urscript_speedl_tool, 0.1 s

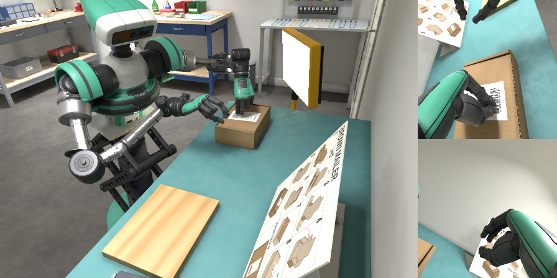R 24 457 876, 77 52 -36, 47 -86 -22, 14, tips 15 32 124, 23 61 126, 6 61 125, -10 40 66, -21 39 60. L 95 531 1057, 0 99 13, -3 -13 99, 0, tips 13 -37 123, 22 -44 123, 6 -46 123, -10 -43 56, -22 -42 51. Base. Camera 616, -3 53 85, 100 5 0

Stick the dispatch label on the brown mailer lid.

speedl(in_tool([0.000, 0.000, 0.000, 0.00, 0.00, 0.00]), a=5) # right
rq_move(217) # right
set_thumb([0.000, 0.000, 0.000]) # right
set_index([0.000, 0.000, 0.000]) # right
set_middle([0.000, 0.000, 0.000]) # right
set_ring([0.000, 0.000, 0.000]) # right
set_little([0.000, 0.000, 0.000]) # right
speedl(in_tool([0.065, 0.034, 0.006, 0.00, 0.00, 0.00]), a=5) # left
rq_move(254) # left
set_thumb([0.000, 0.000, 0.000]) # left
set_index([0.000, 0.000, 0.000]) # left
set_middle([0.000, 0.000, 0.000]) # left
set_ring([0.000, 0.000, 0.000]) # left
set_little([0.000, 0.000, 0.000]) # left
set_base([0.000, 0.000, 0.00])
